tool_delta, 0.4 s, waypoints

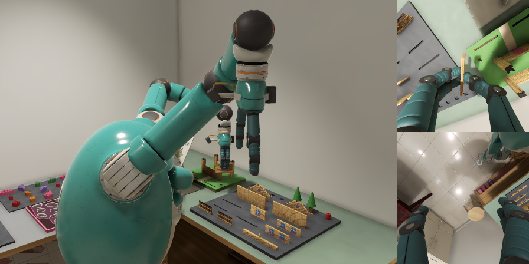R 99 264 748, 0 100 0, -1 0 100, 126, tips 0 -75 146, 12 74 147, -12 74 147. L 115 652 1696, 1 100 -6, -6 7 100, 0, tips 0 8 145, 12 -9 146, -12 -9 146. Base. Camera 789, 0 28 96, 100 0 0

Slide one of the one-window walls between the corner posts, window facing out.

R500500500500500500500 L485588474501497440499t500488494i500508496m500509496 B500500500
